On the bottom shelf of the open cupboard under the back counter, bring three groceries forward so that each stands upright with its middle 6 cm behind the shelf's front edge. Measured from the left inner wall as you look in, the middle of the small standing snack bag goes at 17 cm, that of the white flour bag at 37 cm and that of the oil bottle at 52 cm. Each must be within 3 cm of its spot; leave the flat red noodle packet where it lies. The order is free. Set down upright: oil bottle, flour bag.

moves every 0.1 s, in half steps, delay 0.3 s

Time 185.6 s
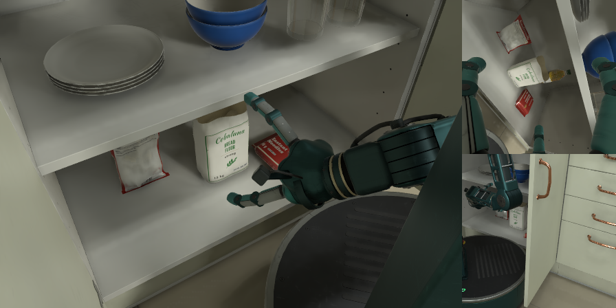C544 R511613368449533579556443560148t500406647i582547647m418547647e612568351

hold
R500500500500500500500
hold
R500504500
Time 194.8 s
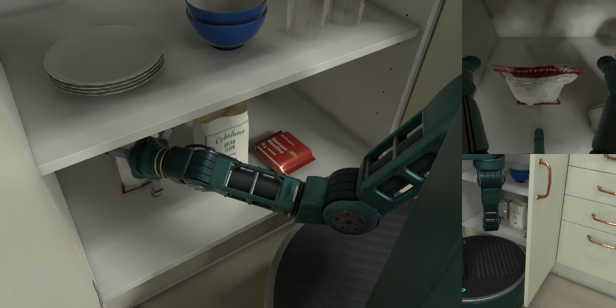C544 R444658414459556572589541519148t500401644i586549643m414549643e547630354

hold
hold
Rt500504502i497498502m503498502
Rt500510506i492495506m508495506
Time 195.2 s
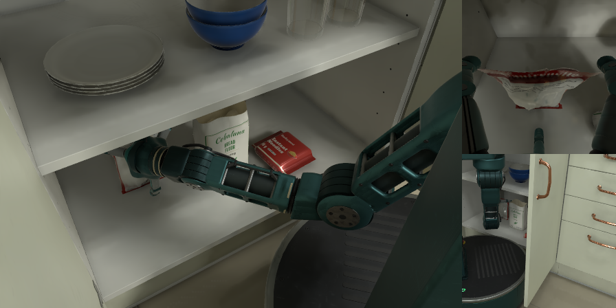C544 R443659415459556572589541519148t500401644i586549643m414549643e545629355

Rt500512508i489494508m511494508
Rt500510506i490494507m510494507
Rt500508503i490494504m510494504
Rt500496498i501500500m510494502
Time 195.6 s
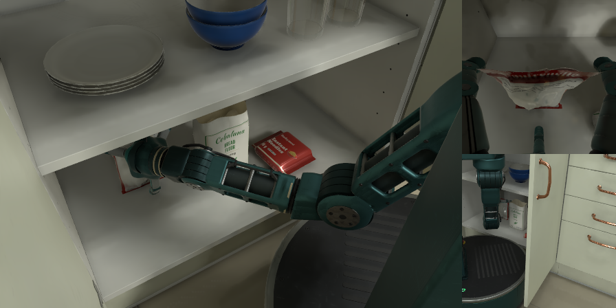C544 R443659415459556572589541519148t500408648i581547647m419547647e545629355

R500500500t500493497m510494501
Rt500497499i496498502m504497501
Rt500505502i488493504m503498502
Rt500511504i483490504m507496502
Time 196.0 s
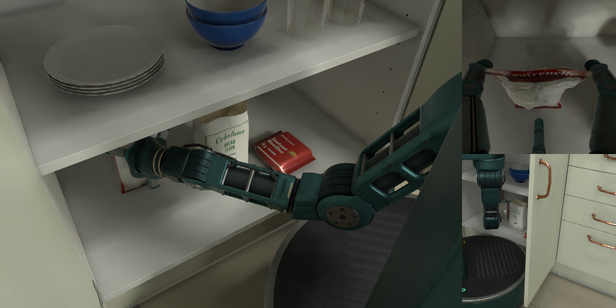C544 R443659415459556572589541519148t500412650i576544651m433539653e545629355

Ri487493503
Rt500510504i490494502m507496501
Rt500508503i493495502m504498500
hold
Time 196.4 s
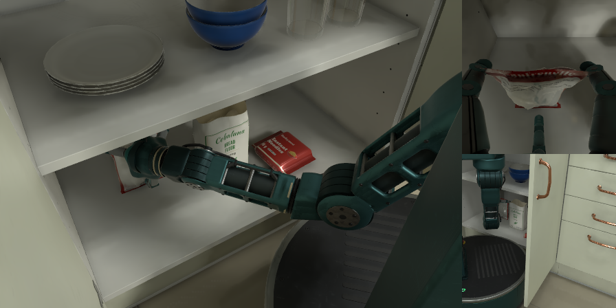C544 R443659415459556572589541519139t500414651i567539653m439535655e545629355

Rt500506502i494496502
hold
Ri495495501
Rt499505502i495495501
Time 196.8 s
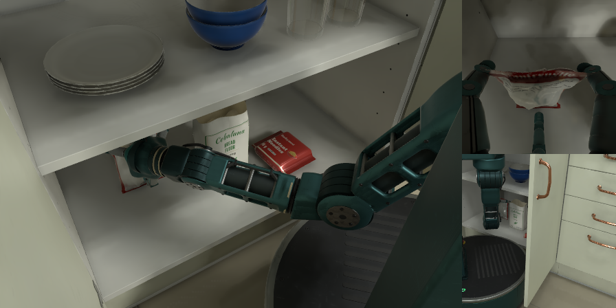C544 R443659415458556572589542519132t500417652i565537653m444532655e545629355

Ri496496501
Rt499505502i497496501
Rt499505501i498496501
Rt499510501i493493500m505497499
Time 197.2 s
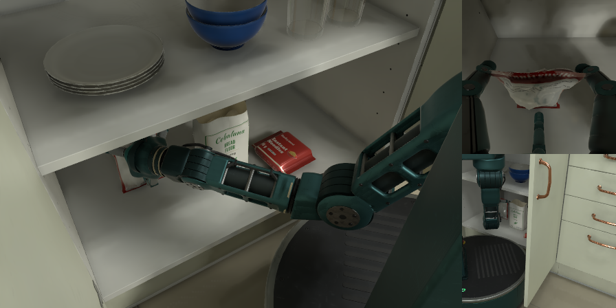C544 R443659415458556572589542519129t500418653i562536653m445532655e545629355

R502494501t499509501i492492500
R500486500t499508501i493492500
R500478500t499505501i495493501
R500478500t499504501i496494501
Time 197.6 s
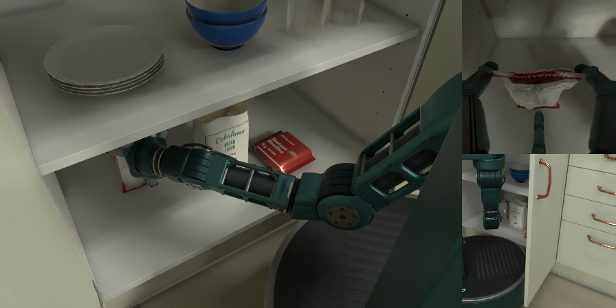C544 R443659415458556572589541519122t500422653i560535653m447530654e545629355

R500486500t499504501i497494501
Rt499504501i497494501
Rt499504501i498494501
Rt499504501i498494501
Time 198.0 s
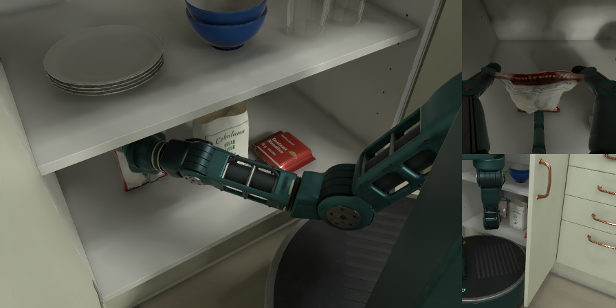C544 R443655415459556572589541519116t500425653i557533653m449529654e545629355

R501498498t499505500i494491500m505497499
R508494481t499511500i492490500m507496499
R518492461500498500500t499510500i492491500
R526492442500494500500t499507500i495492501
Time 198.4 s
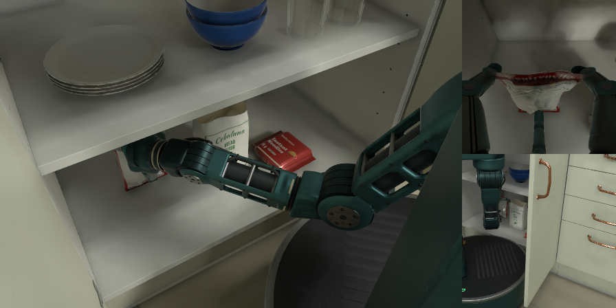C544 R443655415459556572589541519115t500426654i556533653m450529654e545629355

R529494430500492500500i495492501
R531498424500490500500t499503501i496494501m499501500
R535502422500488500500t500502500i498496500m497502500
R536506420500488500500t500501500i500498500m496503500
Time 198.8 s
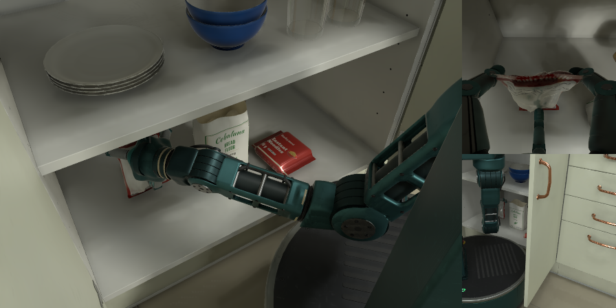C544 R448653406457556571589541522104t500432653i553530652m456526653e550632352

R538506422500488500500i501499500m495503500
R537506426500486500500t500500501i501499500
R534508434500488500500i500499500
R527510448500490500500i500499500m498501500
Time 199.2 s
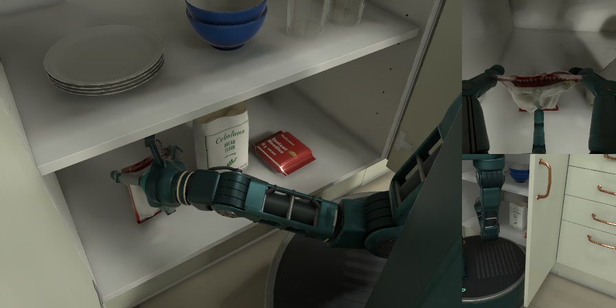C544 R455654388451556567586541529107t500431652i553530652m452527653e562636346

R519512462500492500500t500503500i498498501m501499500
R510516478t500507500i494495501m506497500
R504516491500498500500i492494501m507496500
R501514498t500510500i488492500m509495499
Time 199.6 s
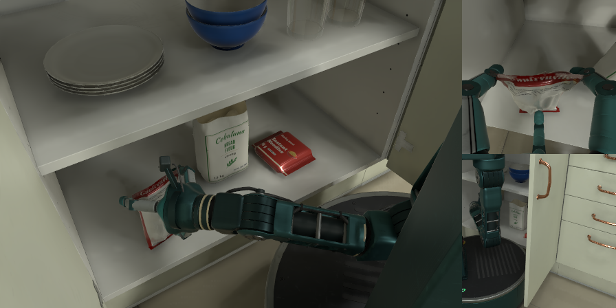C544 R462655375445556562583541537111t500429653i554531652m450529653e573638343

R502512501t500508500i490493500m505497499
R500508500t500505500i494495500m501500500
Rt500503500i497497500m498501500
Rt500502501i499498501m497501501
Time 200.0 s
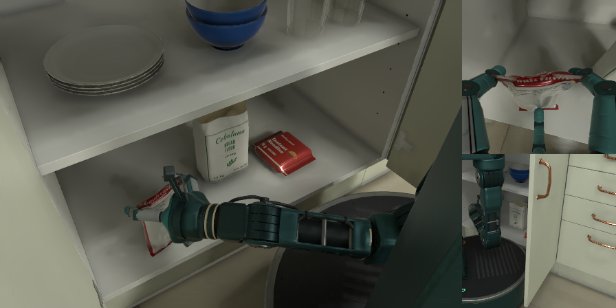C544 R462658373444556561583542538100t500434652i551529652m457525652e575638342

Ri499498501m496501501
Rt500501500m498501500
R498502503t500501500i499499500m501499500
Rt500500499m502499499
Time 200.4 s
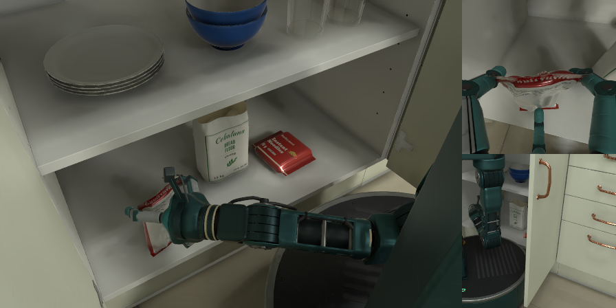C544 R462659373444556561583542538102t500433652i552530652m455526653e575638342

R498502503t500499500i500500499m501500500
Rt500499500i501500500m499501500
Rt500498500i501501500m498501500
Rt500496500i504502500m494504500
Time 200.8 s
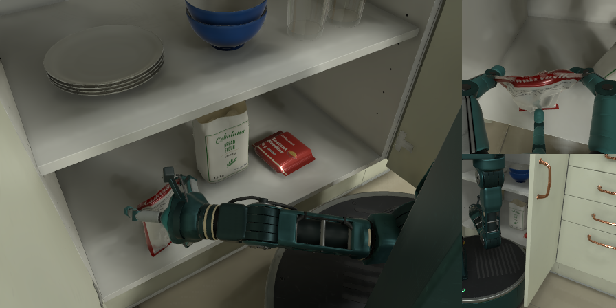C544 R462659374444556561583541538104t500432652i553531652m455526653e575638342

Rt500491500i509505500m485509500
R500498500t500490500i515508500m482511500
Rt500490500i515508500m482511499
Rt500489498i513508498m484509498
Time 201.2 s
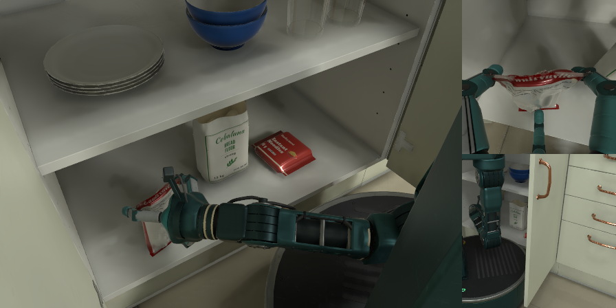C544 R462659374444556561583541538113t500428652i556533652m451529653e575638342

Rt500486494i512507495m485509494
Rt500488493i510506494m487508493
hold
Rt500497499
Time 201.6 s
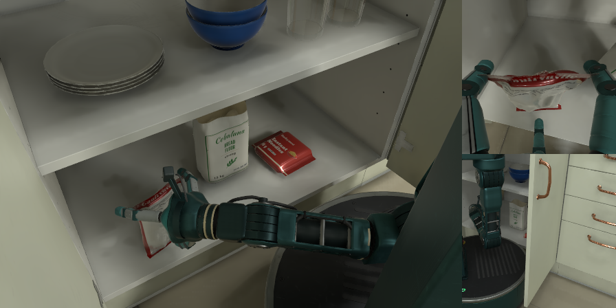C544 R462659374444556561583541538148t500413650i574543651m428542652e575638342

Rt500500501
hold
Rt500501500
R503492495
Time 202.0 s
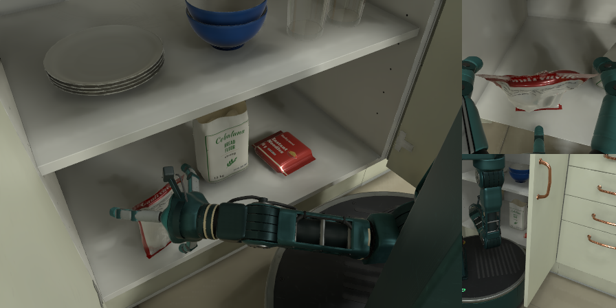C544 R462659374444556561583541538148t500403645i582548646m417548646e575638342

R510476490
R517460483
R523450477
R528448481502500497500
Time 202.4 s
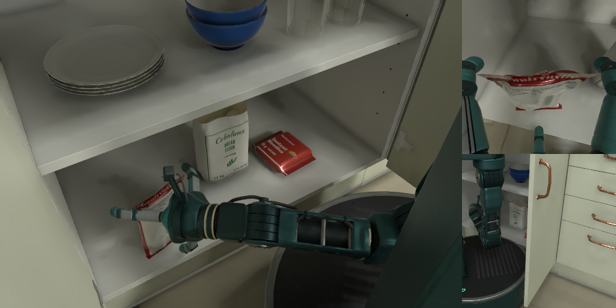C544 R463658373444556561583541538148t500404645i583548646m417548646e575638342

R534454490507498493500
R539466503512496489500
R543478518515494486500
R545486529519490484500
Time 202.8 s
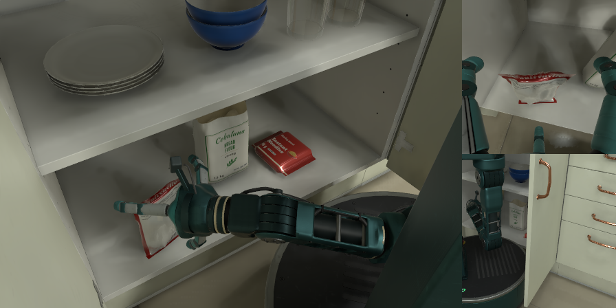C544 R468648369445556562583540539148t500404645i583548646m417548646e578638342

R548490536521488481500
R550492540522490479500
R549494544524490480500
R548496546523488482500
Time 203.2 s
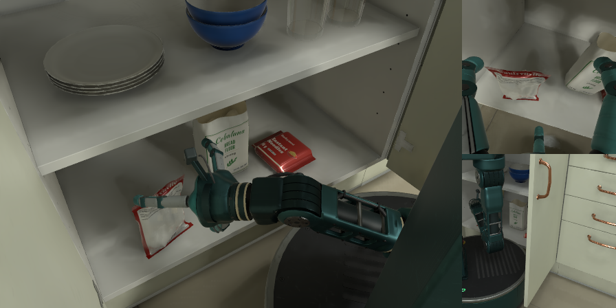C544 R478643373447554565584525548148t500404645i583548646m417548646e585638342

R547496548521488481500
R546498549522488479500
R548500550524488480500
R548502550524488480500
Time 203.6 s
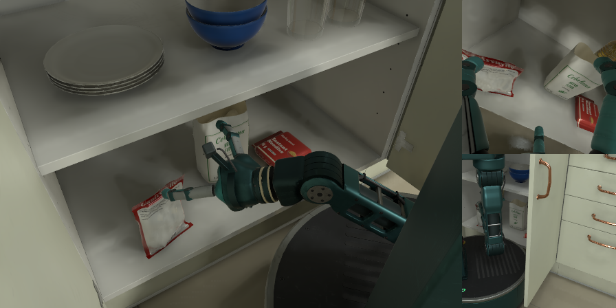C544 R488642383448551569581504558148t500404645i583548646m417548646e592638340

R546506552524488480500
R545506554524488480500t500499499i501501499m499500499
R547508555523488482500
R549506556524488483500
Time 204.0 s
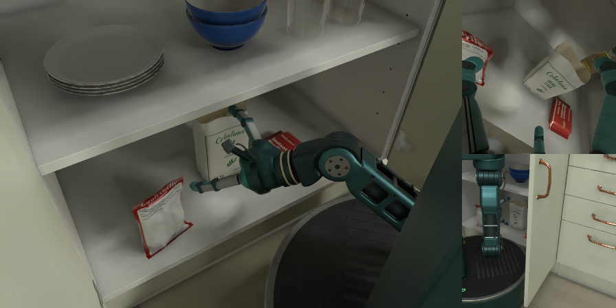C544 R498642394449546572575482564148t500404645i583548646m417548646e595637336

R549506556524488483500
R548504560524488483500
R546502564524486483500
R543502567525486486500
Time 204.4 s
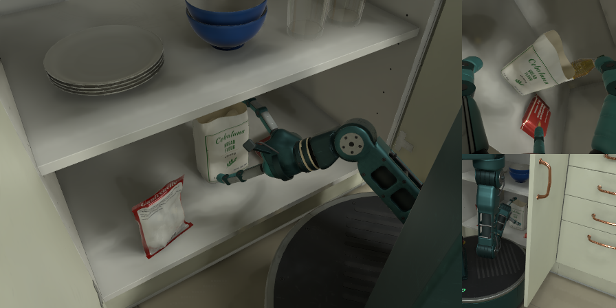C544 R509643406447540575564462566148t500403644i584548645m416548645e594637331

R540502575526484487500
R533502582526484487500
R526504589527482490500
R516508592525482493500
